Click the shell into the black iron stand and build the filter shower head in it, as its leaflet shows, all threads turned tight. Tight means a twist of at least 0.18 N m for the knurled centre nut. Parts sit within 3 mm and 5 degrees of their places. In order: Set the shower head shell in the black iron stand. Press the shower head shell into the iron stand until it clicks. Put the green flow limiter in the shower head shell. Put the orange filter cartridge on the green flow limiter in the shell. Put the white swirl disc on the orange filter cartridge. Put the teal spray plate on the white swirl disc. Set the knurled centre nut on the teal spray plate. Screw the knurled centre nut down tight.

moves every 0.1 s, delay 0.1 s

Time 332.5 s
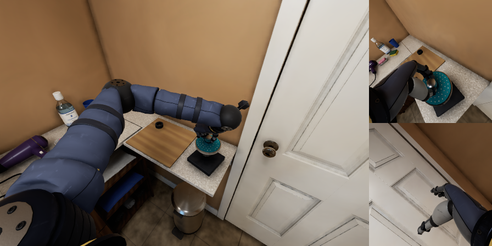C538 R648531274535498594592482465096t515488623i521606624m504606625r487607622l472604602e611614211 L527612369518598509545500411020t514471624i524435625m507434625r490457556l478458551e447551347 E533538

L499502501500558500500
L500502501500553500500
L500502501500546499500
L500502501500542499500
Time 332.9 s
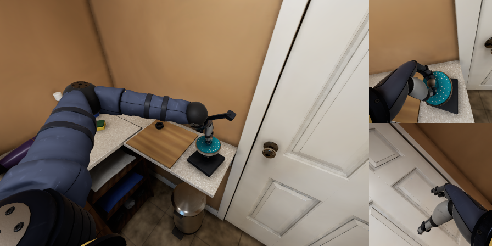C538 R648532274535498594592482465096t515488623i521606624m504606625r487607622l472604602e611615211 L527613369519598493466499406020t514470624i524435625m507434625r490457556l478458551e428553342 E533538

L500502500500538500500
L501502500500535500500
L501502501500534499500
L501502500500534499500
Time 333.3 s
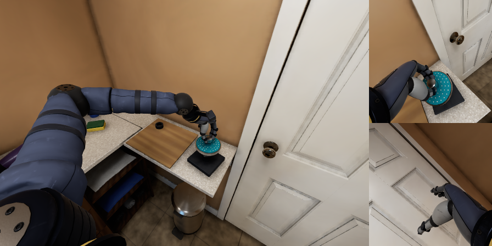C538 R648532274535498594592482465096t515488623i521606624m504606625r487607622l472604602e611614211 L527613369512598484422499438020t514471624i524435625m507434625r490457556l478458551e425554341 E533538

L501502500500534499500e510514505
L502502500499535500500e515524505
L502502500499539500500e525533507
L502502500500548500500
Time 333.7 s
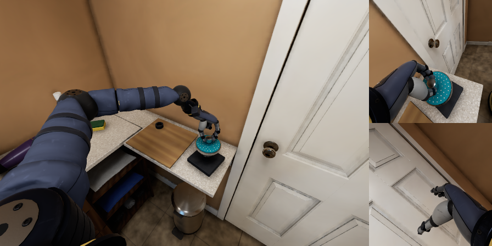C538 R648532274535498594592482465096t515488623i521606624m504606625r487607622l472604602e611614211 L527612370503598480401499484020t514471624i524435625m507435625r490457556l478458551e432563344 E533538

L502503499500556500500
L502503499499559500500
L502502498499555500500t501492498i499503499m500504499
L502502498499545500500t500499500i500501500m500501500e557494500
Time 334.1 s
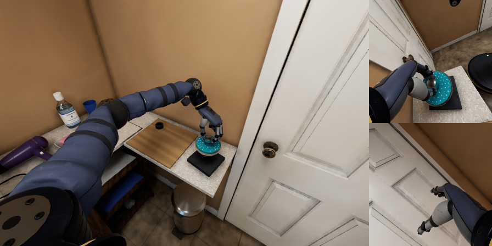C538 R648532274535498594592482465096t515488623i521606624m504606625r487607622l472604602e610615211 L527613370488598484420500561021t515471624i524435625m507435625r490457556l478458551e457567347 E533538

L501502498500528500500t499501500i500499500m500498500
L499501499501501500500t499502500i500497500m500496500
L498501500501476499500t499502499i500496500m500495500
L497500500502459498500i500497500
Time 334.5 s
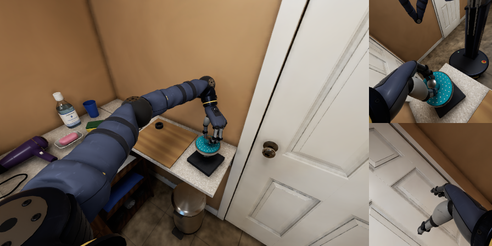C538 R648532274535498594592483465096t515488623i521606624m504606625r487607622l472604602e610614211 L527613370484598488440500580025t515474625i524434625m507434625r490457556l478458551e463565347 E533538

L497500500503450498500t500501500i500499500e434500495
L498499500503447498500t500502500i500499500r500501502l500501502
L499498499503449498500r500501504l500501503
L500499498503455499500r501503505l501503504
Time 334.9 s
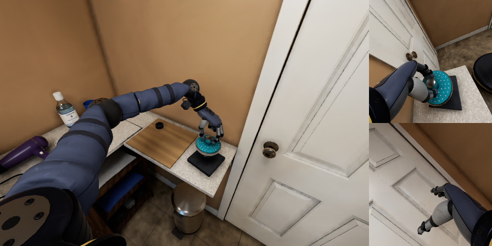C538 R648532274535498594592482465096t515488623i521606624m504606625r487607622l472604602e611614210 L527614370497599485401499514030t514476624i524431625m507430625r490458557l478459552e434565344 E533538

L500499499503459500500t501500500i500499500r500501506l501501505e473486492
L500500499503462500500r500500504
L500499498502463500500m500499500r500499503l500500503
L500499498502463501500r500500502
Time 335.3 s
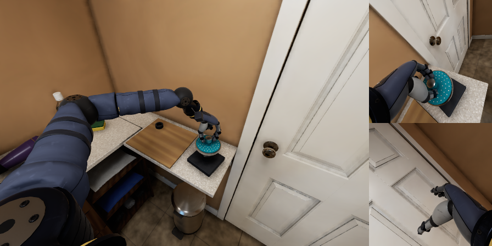C538 R648532274535498594592482465096t515488623i521606624m504606625r487607622l472604602e611614211 L527614369504599490411499455031t515477624i524430625m507430625r490459563l479460557e426560341 E533538

L500500500502461502500r500500502l500500502
L501500500502457502500
L501500500502453502500r500500501
L501500500502449503500
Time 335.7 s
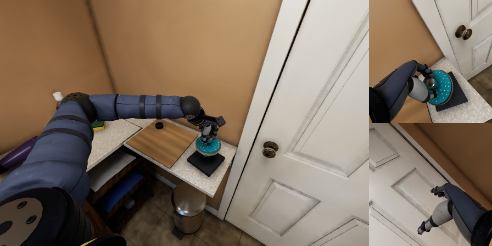C538 R648532274535498594592482465096t515488623i521606624m504606625r487607622l472604602e611614211 L527613369506600496453500412032t515477624i524430625m507429625r490459566l478461559e433560344 E533538

L501500500501447504500
L501500500500446505500e557501509
Re500500500 L501500499499450505500t500496500i500503500m500504500e554498505
Re498499497 L501499499499460504500e544489501
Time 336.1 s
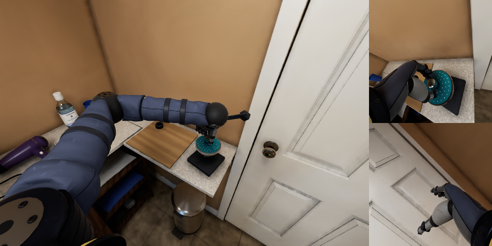C538 R648531274535498594592482465096t515488623i521606624m504606625r487607622l472604602e611613211 L527612369503600501528500404032t515477624i524430625m507429625r490459566l478460559e454560347 E533538

L500499499499472503500t500496500m500504500e531484500
L499500499499486502500t500497500i500503500m500499500
Lt500497500
L500501500499499500500t500499500i499500500m500501500
